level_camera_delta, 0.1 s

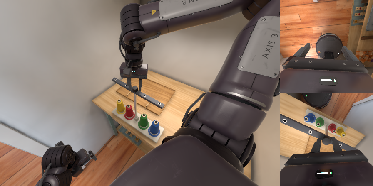R -23 331 364, 0 100 -1, -99 0 11, 37. L -275 604 87, 0 100 0, 73 0 68, 110. Base. Head -43 45. Camera 1466, 0 71 70, 100 0 0

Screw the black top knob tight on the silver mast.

R500500500500496500483 L500500500 B500500500 E501500
